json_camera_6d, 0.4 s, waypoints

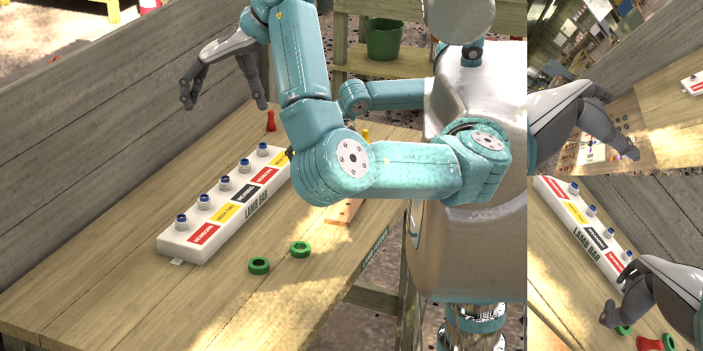R 115 -20 2120, 1 87 49, -97 -11 21, 24, tips 17 20 106, 16 74 108, 7 44 74. L -60 -119 1368, 2 87 49, 99 6 -15, 96, tips 15 12 123, 21 -106 124, 4 -106 125. Base. Camera 1087, -2 -87 -48
{"right": {"position": [0.115, -0.020, 2.120], "rotation": [-0.238, 0.474, -0.848, -0.971, -0.107, 0.214], "gripper": 0.024, "thumb": [0.017, 0.020, 0.106], "index": [0.016, 0.074, 0.108], "middle": [0.007, 0.044, 0.074]}, "left": {"position": [-0.060, -0.119, 1.368], "rotation": [0.163, -0.486, 0.859, 0.986, 0.059, -0.154], "gripper": 0.096, "thumb": [0.015, 0.012, 0.123], "index": [0.021, -0.106, 0.124], "middle": [0.004, -0.106, 0.125]}, "base": [0.000, 0.000, 0.000]}

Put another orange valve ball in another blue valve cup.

{"right": {"position": [0.241, 0.000, 2.144], "rotation": [-0.298, 0.472, -0.830, -0.954, -0.130, 0.269], "gripper": 0.024, "thumb": [0.017, 0.020, 0.106], "index": [0.016, 0.074, 0.108], "middle": [0.007, 0.044, 0.073]}, "left": {"position": [-0.060, -0.120, 1.368], "rotation": [0.163, -0.485, 0.859, 0.986, 0.060, -0.154], "gripper": 0.096, "thumb": [0.015, 0.012, 0.123], "index": [0.021, -0.106, 0.124], "middle": [0.004, -0.106, 0.125]}, "base": [0.000, 0.000, 0.000]}
